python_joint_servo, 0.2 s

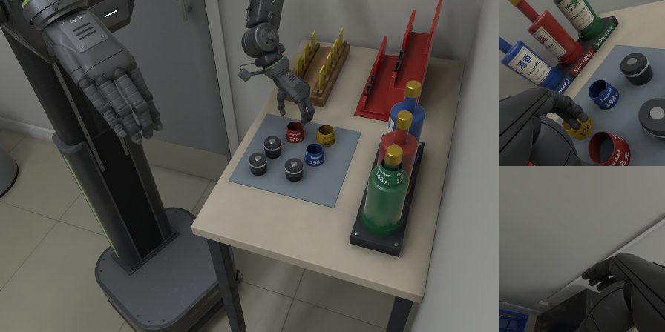R joints 134 41 -116 98 93 -68 55, 564 -174 490, 0 0 -100, 100 0 0, 81, tips 13 -10 103, 18 89 104, 3 90 105, -11 90 102, -24 88 86. L joints 65 74 -113 122 8 -51 96, 400 305 70, 0 0 -100, -99 -11 0, 52, tips 13 -7 105, 20 -72 106, 5 -71 105, -8 -33 55, -18 -33 49. Torso joints 923. Base. Camera 984 -358 823, -53 45 -72, 71 69 -9
right.servo_j([2.343, 0.721, -2.022, 1.710, 1.618, -1.195, 0.959])
right.gripper.move(0.081)
right.move_thumb(0.013, -0.010, 0.103)
right.move_index(0.018, 0.089, 0.104)
right.move_middle(0.003, 0.090, 0.105)
right.move_ring(-0.011, 0.090, 0.102)
right.move_little(-0.024, 0.088, 0.086)
left.servo_j([1.138, 1.288, -1.977, 2.130, 0.138, -0.883, 1.678])
left.gripper.move(0.052)
left.move_thumb(0.013, -0.007, 0.105)
left.move_index(0.020, -0.072, 0.106)
left.move_middle(0.005, -0.071, 0.105)
left.move_ring(-0.008, -0.033, 0.055)
left.move_little(-0.018, -0.033, 0.049)
torso.move(0.923)
base.move(0.000, 0.000, 0.000)

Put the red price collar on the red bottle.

left.servo_j([1.139, 1.281, -1.976, 2.124, 0.142, -0.884, 1.677])
left.move_ring(-0.008, -0.033, 0.054)
